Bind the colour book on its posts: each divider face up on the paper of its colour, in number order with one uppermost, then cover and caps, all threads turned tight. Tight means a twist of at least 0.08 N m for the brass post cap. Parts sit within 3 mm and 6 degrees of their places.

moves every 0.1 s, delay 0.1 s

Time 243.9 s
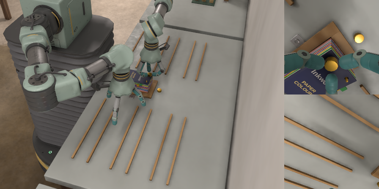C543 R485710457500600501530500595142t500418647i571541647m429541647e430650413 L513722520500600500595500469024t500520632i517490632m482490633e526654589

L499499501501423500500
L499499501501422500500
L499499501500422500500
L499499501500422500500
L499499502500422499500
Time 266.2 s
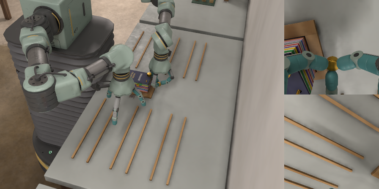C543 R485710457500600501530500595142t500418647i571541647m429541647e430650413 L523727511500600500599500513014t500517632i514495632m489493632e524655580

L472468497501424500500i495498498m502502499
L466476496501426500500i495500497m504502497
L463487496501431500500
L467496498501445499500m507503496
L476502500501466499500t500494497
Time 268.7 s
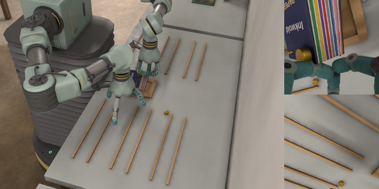C543 R486710457500600501530500595142t500418647i571541647m429541647e430650413 L511713509499600499514501599000t500510631i500495627m491498631e524654579

Li508502502m502500499
hold
hold
hold
hold
hold
hold
hold
hold
hold
hold
Lm504499499
hold
hold
hold
hold
Li507503504
hold
hold
hold
hold
hold
hold
hold
hold
hold
hold
hold
hold
hold
Li507504503
hold
Lm505499498
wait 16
Li506503503
hold
hold
L495506505
L497507506
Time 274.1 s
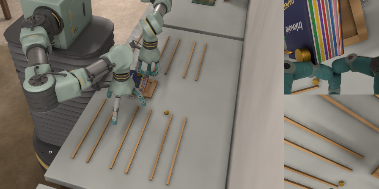C543 R486710457500600501530500595142t500418647i571541647m429541647e430650413 L511713509499600499514501599002t500509631i500494627m489499631e524654579

L498507508
hold
Li507503503
L495506504m503500499
hold
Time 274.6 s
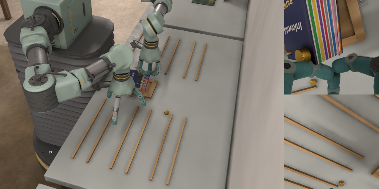C543 R486710457500600501530500595142t500418647i571541647m429541647e430650413 L512714510499600499514501599001t500509631i500494627m491498631e524654580

L499499501500500500500i508503503m502500499
hold
hold
hold
Lm501501499
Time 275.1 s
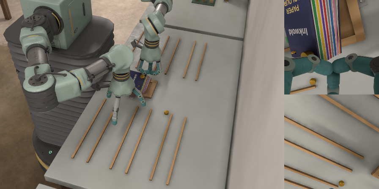C543 R485710457500600501530500595142t500418647i571541647m429541647e430650413 L512714510498600499513501599001t500509631i507497629m491498630e524654580

hold
Lt500498502i504499503m498499503
Lt500497502i502500503m499500503
Lt500496501i501500502
Lt500509500i508495501m490495501
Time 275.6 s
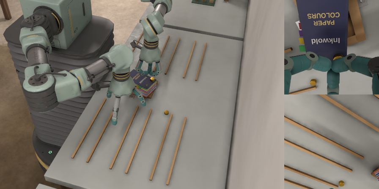C543 R485710457500600501530500595142t500418647i571541647m429541647e430650413 L512714510499600499514501599003t500507634i510496632m490497633e524654580

Lt500516499i514492500m485492500
Lt500525501i519488503m480489502
Lt500519508i523486514m477486513
Lt500526513i524485514m476485513
Lt500526510i520488508m480487508
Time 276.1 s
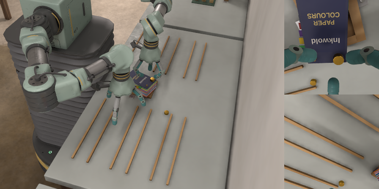C543 R485710457500600501530500595142t500418647i571541647m429541647e430650413 L512714510499600499514501599065t500537641i537480644m462481644e524654580

Lt500529505i522487502m479486502
Lt500529501i524485500m477485500
Lt500523500i523486500m478486500
Lt500512500i510494500m490494500
L495499501500505500500t500503500i500499500m500499500
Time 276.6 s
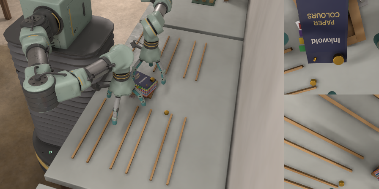C543 R485710457500600501530500595142t500418647i571541647m429541647e430650413 L512714510499600499514501599140t500576647i568461647m432461647e524654580

L490500501500512499500t500501500i497501500m503501500
L484502501500518499500t500499500
L482503501500521499500
L481503501500522499500
L481503501500523499500
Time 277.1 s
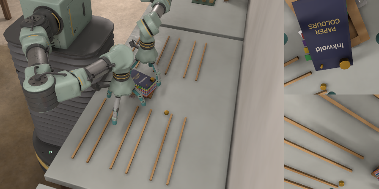C543 R485710457500600501530500595142t500418647i571541647m429541647e430650413 L508715510500600500531500595137t500577647i566462647m434462647e524654579

L481503501500523499500
L481503501500522499500
L485502501500517500500
L490500501500511500500
hold
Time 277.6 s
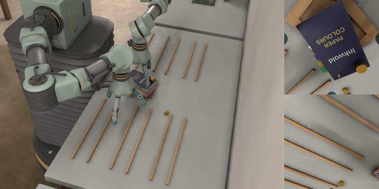C543 R485710457500600501530500595142t500418647i571541647m429541647e430650413 L501716510501600500557500582137t500577647i566462647m434462647e523653577

hold
hold
L500508501500499500500i499501500m501501500
L501517500t500496500i496503500m504502500
L501524500m504502500
L501524500500499500500t500496500i496502500m504502500
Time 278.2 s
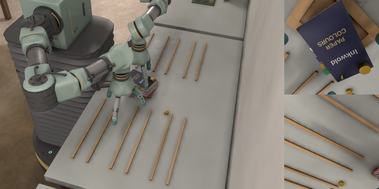C543 R485710457500600501530500595142t500418647i571541647m429541647e430650413 L501718510501600500559500581134t500575647i565463647m435463647e523654576

L501519501i497501500m503502500
L500513501t500498500i498501500m502501500
Lt500498500
Li496503501m504502501
Li499500500m501500500
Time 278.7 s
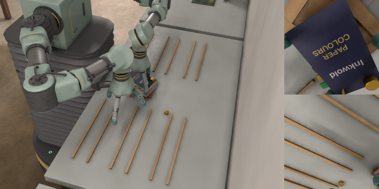C543 R485710457500600501530500595142t500418647i571541647m429541647e430650413 L501726510501600500558500581123t500570647i560465647m440466647e523659576

Lt500497500i495503501m505503501
Lt500499499i501499499m498499499
Lm498499499
Lt500494499i495503499m505503499
Lt500494500i499501500m501501500
Lt500495501i494504501m506504501
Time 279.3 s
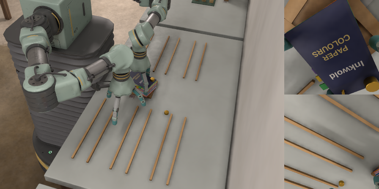C543 R485710457500600501530500595142t500418647i571541647m429541647e430650413 L501726510501600500558500581111t500563646i555468646m445468647e523659576

Lt500499500i497502500m503502500
Lt500499500i496502500m504502500
Lt500498500i497502500m503502500
Lt500497500i497502500m504502500
Lt500496500
Lt500498500i497502500
Lt500494500i491505500m508505500
Lt500489500i486508499m513509499
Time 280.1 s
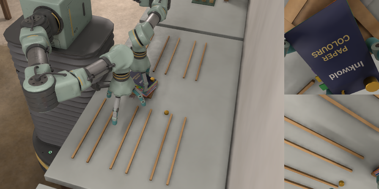C543 R485710457500600501530500595142t500418647i571541647m429541647e430650413 L501726510501600500558500581101t500561647i550471647m450471647e523659576

Lt500488500i487508499
Lt500486500i490509499m510509499
Lt500489500i495506500m506505500
Lt500493500i501502500m500502500
Lt500497500i506500500m494500500
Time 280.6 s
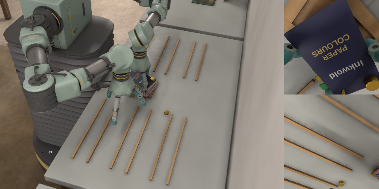C543 R485710457500600501530500595142t500418647i571541647m429541647e430650413 L501726510501600500558500581083t500557647i538475646m461475646e523659576

hold
Lt500495500i502501500m497501500
Lt500494500i500502500
L499499502499498500500m501502500
L498498503499496500500
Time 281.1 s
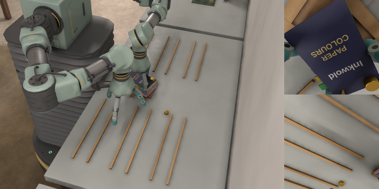C543 R485710457500600501530500595142t500418647i571541647m429541647e430650413 L501726510501600500558500581089t500556646i542473646m457473646e523659576

L497498505500492500500
L496499507500489500500
L495499509500486501500
L495499510500485501500
L495499509500485500500i500503500
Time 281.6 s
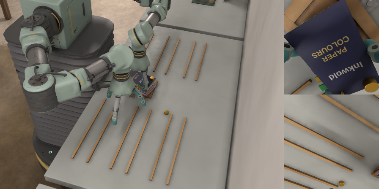C543 R485710457500600501530500595142t500418647i571541647m429541647e430650413 L501726511501600500549500587089t500557646i542473646m457472646e523660577

L495500509500486500500i501503500
L496500508500487500500
L496500507500489500500
L497501505500492500500
L498502503
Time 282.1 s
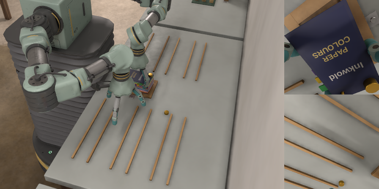C543 R485710457500600501530500595142t500418647i571541647m429541647e430650413 L499726514501600500532500595092t500558646i543472646m457470646e524662580

Li499503500
L499501502
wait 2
L498500502
L497499502
L496499503
